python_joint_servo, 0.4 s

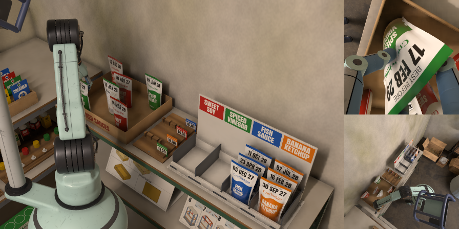R joints -32 29 94 -10 44 62, 471 282 124, 13 2 -99, 91 -41 11, 18, tips 0 -17 148, 13 8 148, -16 9 148. Torso joints 284. Base. Camera -719 -572 1146, 72 26 -64, 33 -94 -1
arm.servo_j([-0.556, 0.506, 1.646, -0.171, 0.765, 1.086])
arm.gripper.move(0.018)
arm.move_thumb(0.000, -0.017, 0.148)
arm.move_index(0.013, 0.008, 0.148)
arm.move_middle(-0.016, 0.009, 0.148)
torso.move(0.284)
base.move(0.000, 0.000, 0.000)

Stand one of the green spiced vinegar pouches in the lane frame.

arm.servo_j([-0.557, 0.500, 1.644, -0.170, 0.773, 1.084])
arm.gripper.move(0.000)
arm.move_thumb(0.000, -0.008, 0.144)
arm.move_index(0.004, 0.002, 0.143)
arm.move_middle(-0.008, 0.004, 0.144)
